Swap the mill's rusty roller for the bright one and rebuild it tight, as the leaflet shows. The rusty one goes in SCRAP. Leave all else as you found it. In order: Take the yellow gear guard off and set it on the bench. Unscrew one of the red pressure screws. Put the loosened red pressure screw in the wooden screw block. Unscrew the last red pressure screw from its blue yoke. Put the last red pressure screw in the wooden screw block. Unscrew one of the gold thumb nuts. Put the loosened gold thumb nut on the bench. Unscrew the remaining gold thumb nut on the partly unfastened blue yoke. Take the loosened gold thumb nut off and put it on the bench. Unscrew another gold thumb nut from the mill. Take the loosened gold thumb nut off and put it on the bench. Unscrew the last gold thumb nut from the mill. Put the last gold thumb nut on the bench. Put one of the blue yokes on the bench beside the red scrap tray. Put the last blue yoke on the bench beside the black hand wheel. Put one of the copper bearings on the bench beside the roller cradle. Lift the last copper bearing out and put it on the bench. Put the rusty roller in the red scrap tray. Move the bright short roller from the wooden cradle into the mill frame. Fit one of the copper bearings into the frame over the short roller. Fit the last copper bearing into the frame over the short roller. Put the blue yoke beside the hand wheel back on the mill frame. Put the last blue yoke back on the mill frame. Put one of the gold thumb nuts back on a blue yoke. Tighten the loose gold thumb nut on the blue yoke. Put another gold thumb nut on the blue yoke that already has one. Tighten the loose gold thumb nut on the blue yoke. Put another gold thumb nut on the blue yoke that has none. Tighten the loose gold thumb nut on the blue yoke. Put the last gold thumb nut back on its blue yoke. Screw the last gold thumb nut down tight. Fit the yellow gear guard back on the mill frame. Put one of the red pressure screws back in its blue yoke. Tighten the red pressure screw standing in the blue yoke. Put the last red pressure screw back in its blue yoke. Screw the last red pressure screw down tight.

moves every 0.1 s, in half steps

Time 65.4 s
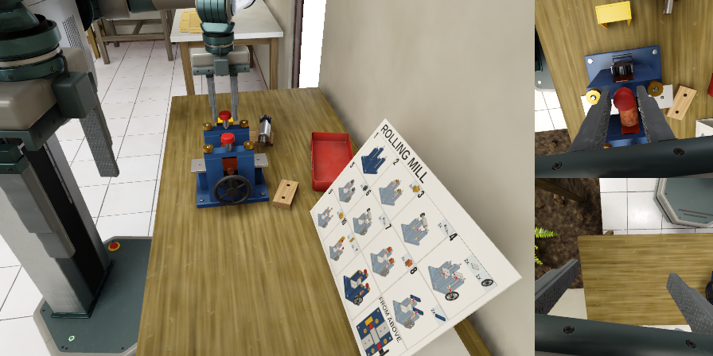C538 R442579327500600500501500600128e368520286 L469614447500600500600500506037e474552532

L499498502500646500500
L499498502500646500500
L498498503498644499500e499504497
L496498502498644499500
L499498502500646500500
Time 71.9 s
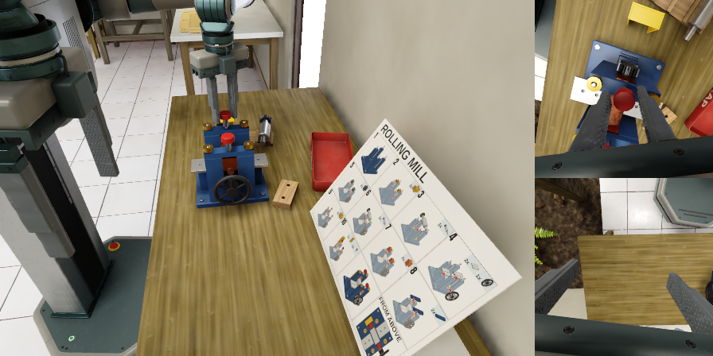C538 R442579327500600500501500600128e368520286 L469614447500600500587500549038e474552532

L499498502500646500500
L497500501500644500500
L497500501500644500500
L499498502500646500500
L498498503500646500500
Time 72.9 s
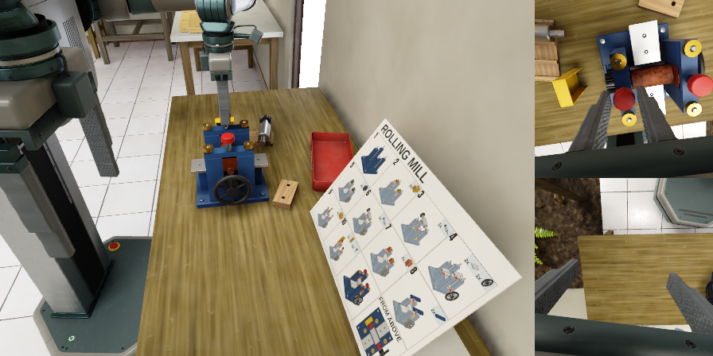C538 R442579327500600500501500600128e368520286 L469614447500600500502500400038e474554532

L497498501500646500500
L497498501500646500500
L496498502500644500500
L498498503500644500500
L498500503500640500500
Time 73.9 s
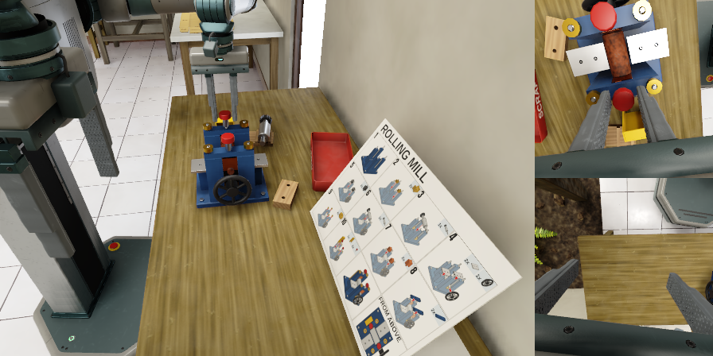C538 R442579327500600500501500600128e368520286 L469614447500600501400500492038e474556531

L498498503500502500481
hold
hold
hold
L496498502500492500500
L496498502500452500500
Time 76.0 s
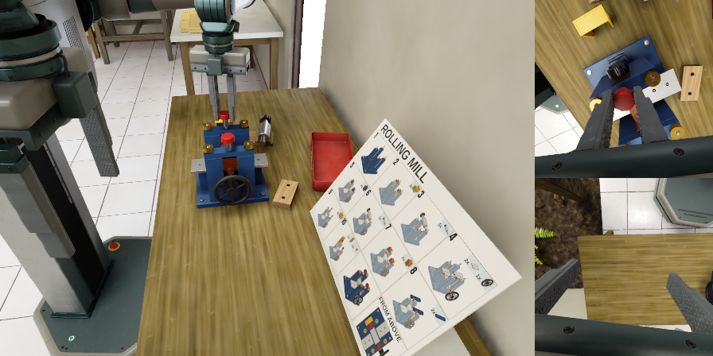C538 R442579327500600500501500600128e368520286 L469614447500600500600500494028e474552532

L499498502500352500500
L499498502500352500500
L497498501500352500500
L497496501500352500500e500488500
L497496501500352500500
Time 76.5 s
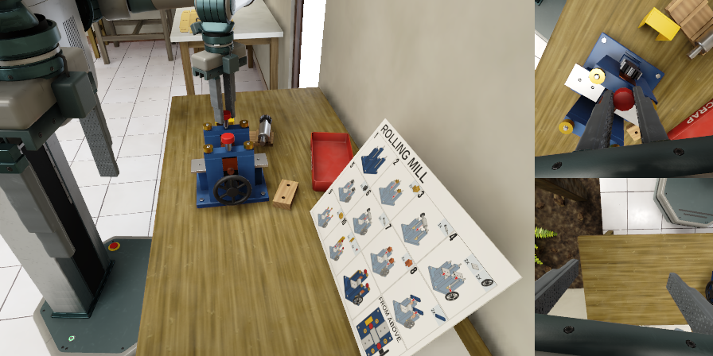C538 R442579327500600500501500600128e368520286 L469614447500600500564500577028e474551532

L498496503498352499500
L498496503498352499500
L498494503498352499500
L499494502500352500500e499482497
L497494501500360500500
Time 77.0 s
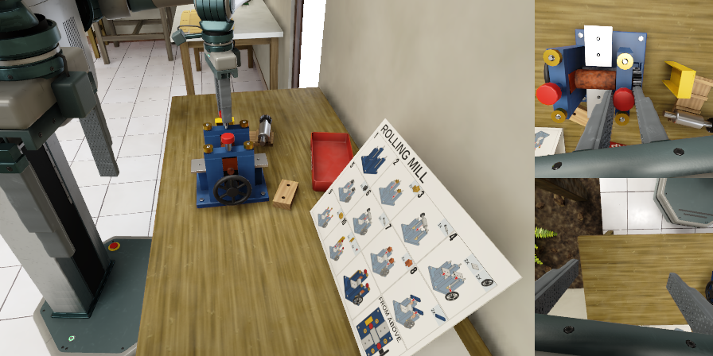C538 R442579327500600500501500600128e368520286 L469613448500600500466500594028e474548532

L497496501500398500500
hold
hold
hold
hold
hold
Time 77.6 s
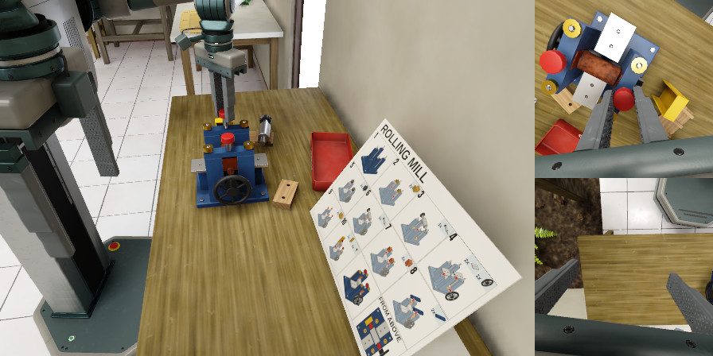C538 R442579327500600500501500600128e368520286 L469613447500600500428500570028e473546532

L499490502
L499482502
L499474502
L496468502
L496458502
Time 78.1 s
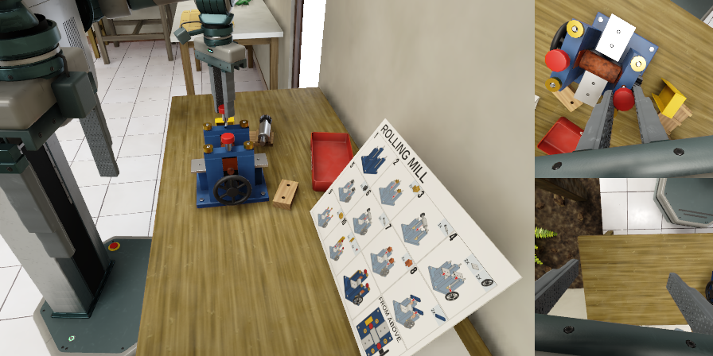C538 R442579327500600500501500600128e368520286 L469610447500600500429500570028e473544532

L502450501500506500500
L516452496500536500500
L535460488500574500500
L548480484500606500500
L558498480500622500500
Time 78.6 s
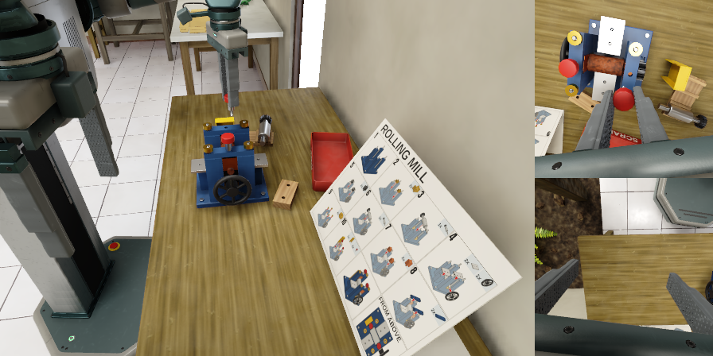C538 R442579327500600500501500600128e368520286 L475601445500600500462500593028e473541530

L560514479500628500500
L560522479498630499500
L560528479498630499500e508528470
L560534479499630497500
L562540480499630497500
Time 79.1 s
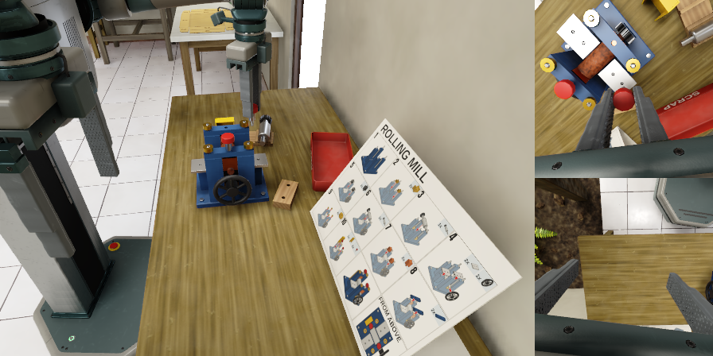C538 R442579327500600500501500600128e368520286 L487607441499600500550500587028e475547525

L561546478499632497500
L563550479498632499500
L560558479498632499500
L560566479498630499500e505538459
L559580481499628497500e503540463
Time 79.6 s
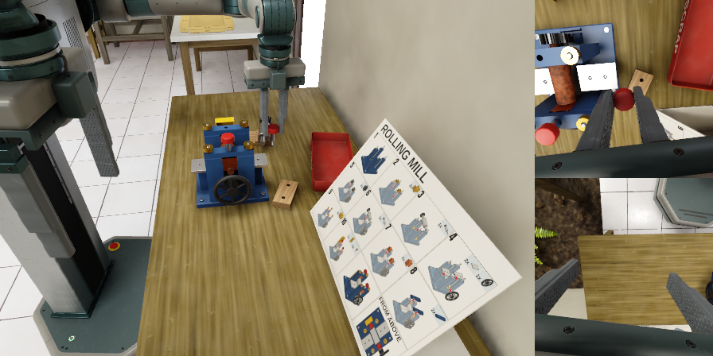C538 R442579327500600500501500600128e368520286 L499617436499600500598501521028e476556518

L558594480499626497500e503544455
L551608483499610497500
L540614486499588497500
L525604493499558497500
L511582497
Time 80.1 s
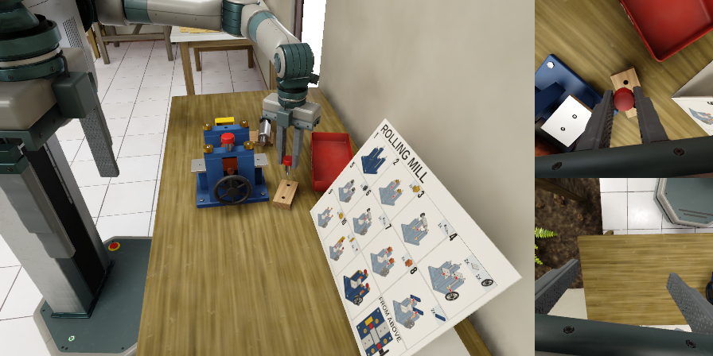C538 R442579327500600500501500600128e368520286 L509638433499600501587501451028e476566511

L503550499
L499524502
hold
hold
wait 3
L497500501
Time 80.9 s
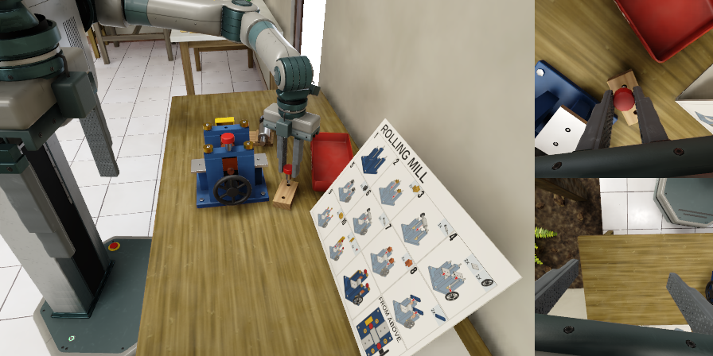C538 R442579327500600500501500600128e368520286 L510645432500600500585500447028e476570510

L497504501
L497510501
L499512502
L499514502
L498512503
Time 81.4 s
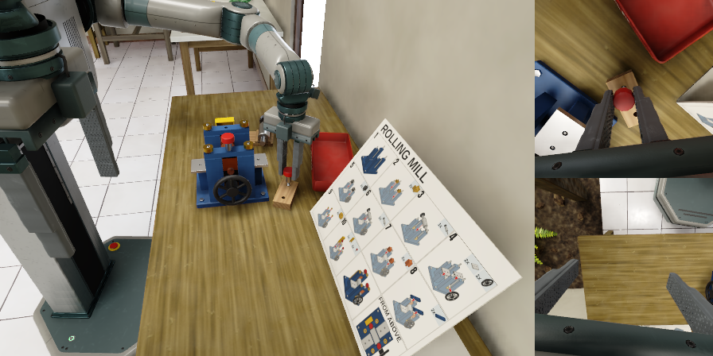C538 R442579327500600500501500600128e368520286 L510647432500600500585500447028e475571510

L498512503
L498512503
L499514502
L497514501
hold
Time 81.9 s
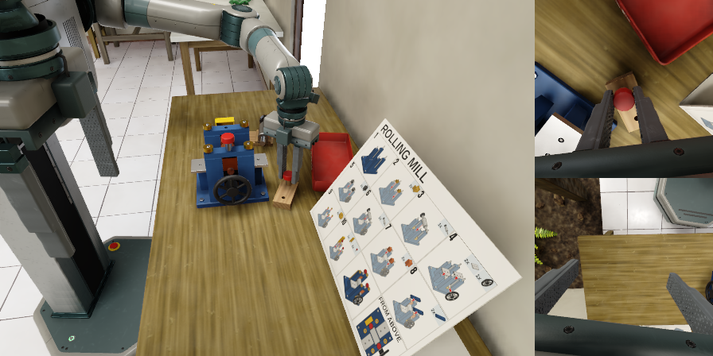C538 R442579327500600500501500600128e368520286 L510650432500600500585500447028e475573510

hold
hold
L498500503500500500512
hold
hold
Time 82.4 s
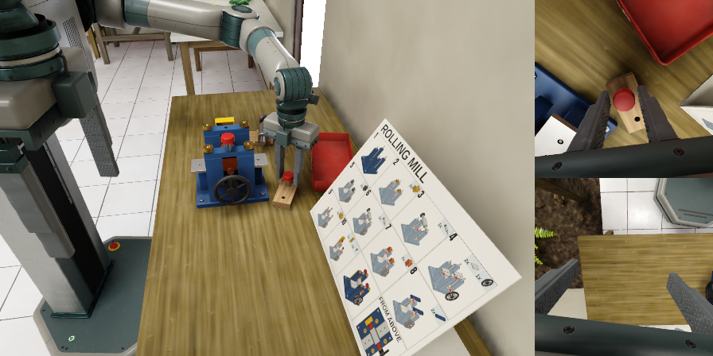C538 R442579327500600500501500600128e368520286 L510651432500600500585500447040e475574510

hold
L497490501
L497470501
L494440494498512499500e505464499
L483408481498540499500e508446491
L468386468500572500500e508432477
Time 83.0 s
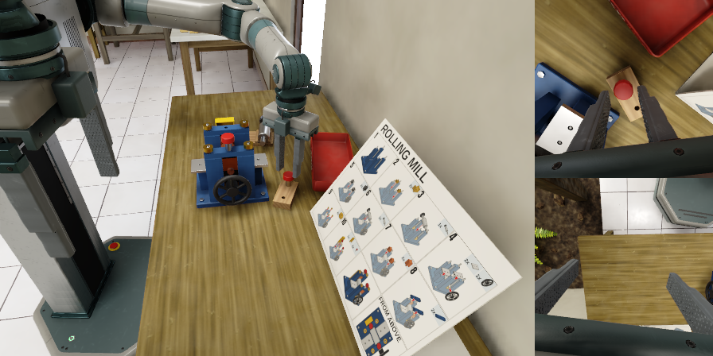C538 R442579327500600500501500600128e368520286 L509644432500600500581500442040e476569510

L451378453500606500500e507424467
L439378449500626500500
L431384451500640500500
L427392463502644501500
L424398472502644501500
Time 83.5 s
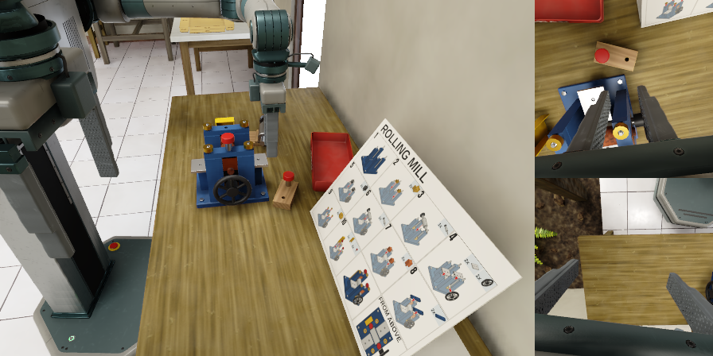C538 R442579327500600500501500600128e368520286 L496618421500600500499500400040e477555505

L421406480500644500500e498450483
L418412490499644502500e498454492
L417422501499644502500e497458501
L414438513501644503500
L420466519502632501500
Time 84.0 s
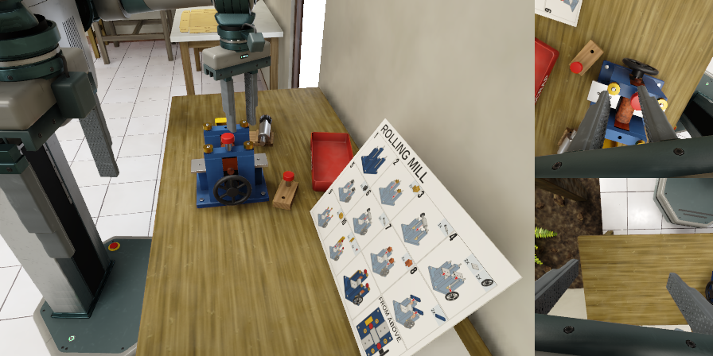C538 R442579327500600500501500600128e368520286 L480602420500600500414500448040e476545504

L436510519502602501500
L457544515499568502500
L476562509499534502500
L490560506
L496552502500504500500
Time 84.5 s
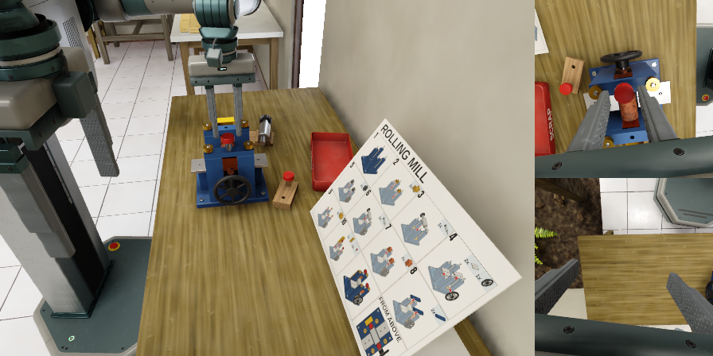C538 R442579327500600500501500600128e368520286 L473611422500600500401500485040e477551506

L497540501
L497524501
hold
hold
hold
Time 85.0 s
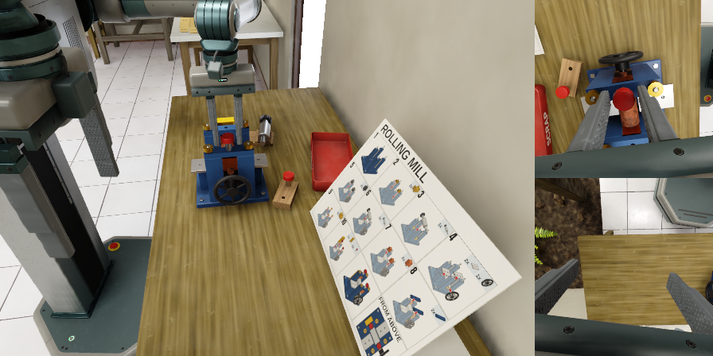C538 R442579327500600500501500600128e368520286 L473615422500600500401500486040e477555506

L498498503500500500478
hold
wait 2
L498498503500498500500
L498498503500482500500
L498498503500460500500
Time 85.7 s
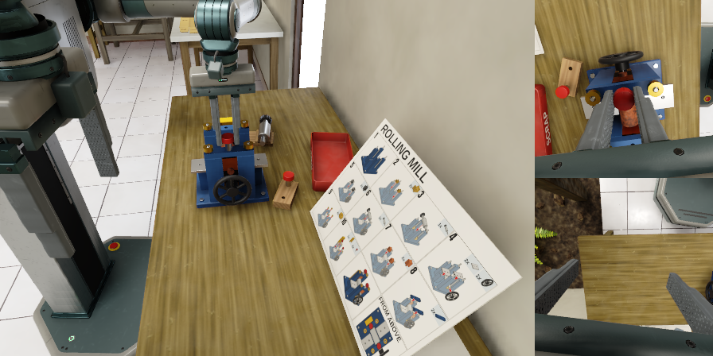C538 R442579327500600500501500600128e368520286 L473615422500600500401500485028e477555506

L498498503500424500500e500494500
L498498503500394500500
L498498503500372500500
L498498503500364500500
L498498503500360500500
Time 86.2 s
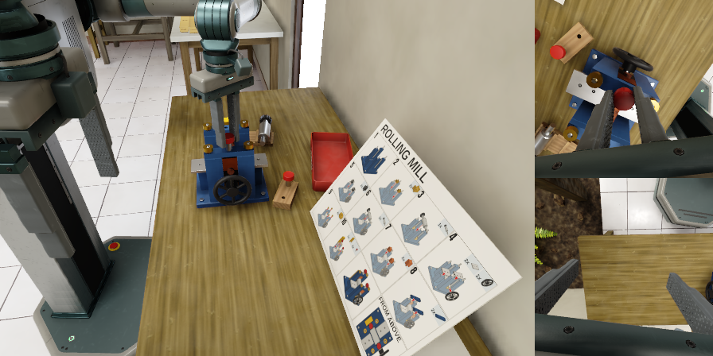C538 R442579327500600500501500600128e368520286 L473615422500600500435500424028e477554507

L498498503500360500500e500496500
L498498503500360500500
L498498503500360500500
L498498503500360500500
L498498503500360500500e500496500
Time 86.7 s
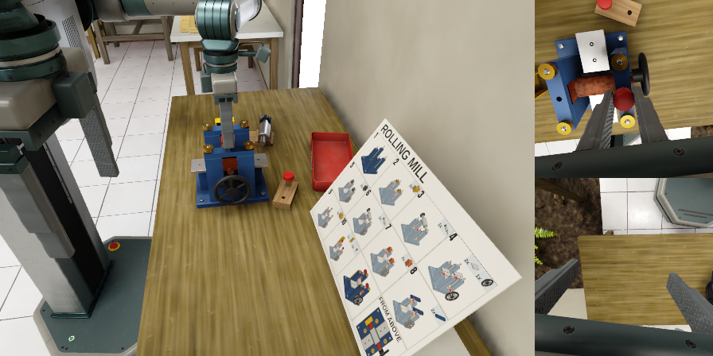C538 R442579327500600500501500600128e368520286 L473615422500600500527500404028e477553507

L498498503500362500500
L498498503500362500500
L498498503500360500500
L498498503500360500500e499492497
L498498503500360500500
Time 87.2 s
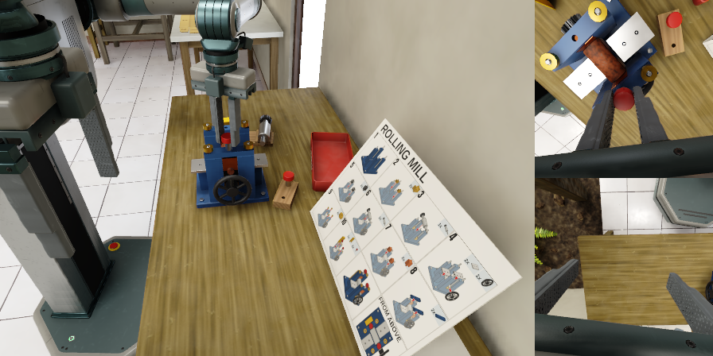C538 R442579327500600500501500600128e368520286 L473615422500600500595500469028e477553507

L498498503500360500500
L498498503500360500500
L498498503500360500500
L498498503500360500500
L498498503500362500500
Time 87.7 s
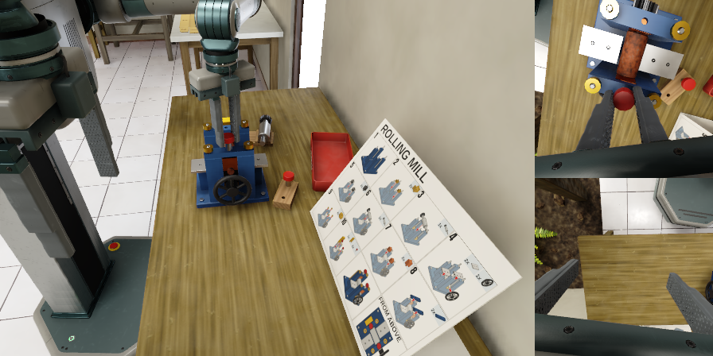C538 R442579327500600500501500600128e368520286 L473615422500600500578500562028e477551507

L498498503500362500500
L498498503500362500506e500490493
L498498503500360500500
L498498503500360500500
L498498503500360500500
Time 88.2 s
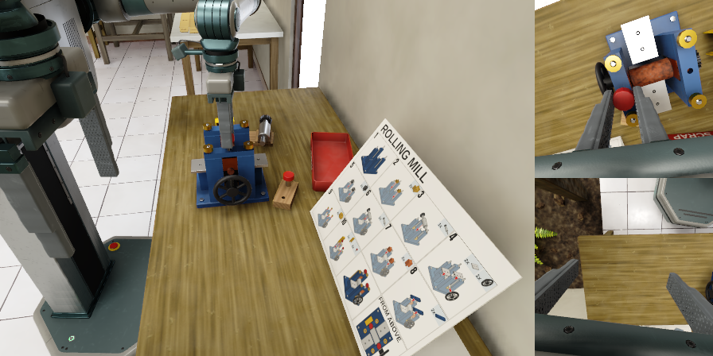C538 R442579327500600500501500600128e368520286 L473615422500600500492500600029e477550507

L498498503500360500500
L498498503500360500500
L498498503500364500500e500488493
L498498503500396500500
L498498503500438500500
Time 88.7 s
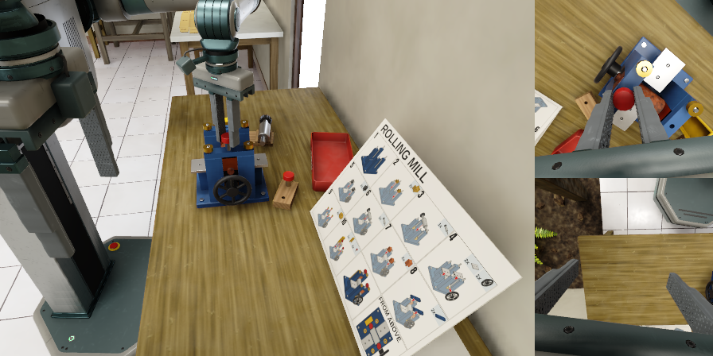C538 R442579327500600500501500600128e368520286 L473615422500600500418500557029e477548507

hold
hold
hold
hold
L498498503500546500510
